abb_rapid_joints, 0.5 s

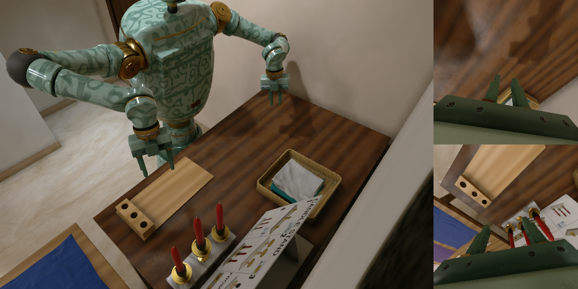R joints -8 114 12 123 118 -80 92, 419 -403 275, 20 -10 -98, 49 87 1, 68. L joints 60 46 -55 124 109 -132 50, 437 205 179, 19 1 -98, 87 46 18, 24. Torso joints 312. Base. Camera 897 -651 897, -48 50 -72, 74 67 -2
T_ROB_R: MoveAbsJ [-7.8,114.4,12.0,122.5,118.1,-80.0,91.9], vmax, fine, tool0;
T_ROB_R: g_MoveTo 68.1;
T_ROB_L: MoveAbsJ [60.1,45.7,-54.7,124.5,109.0,-131.9,50.2], vmax, fine, tool0;
T_ROB_L: g_MoveTo 24.3;
Set_torso [311.7];
Set_base [0.0,0.0,0.0];

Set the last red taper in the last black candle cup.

T_ROB_R: MoveAbsJ [-6.3,113.4,10.6,124.0,117.7,-81.3,92.9], vmax, fine, tool0;
T_ROB_R: g_MoveTo 71.1;
T_ROB_L: MoveAbsJ [60.0,45.6,-54.8,124.5,108.7,-131.9,50.1], vmax, fine, tool0;
Set_torso [312.5];
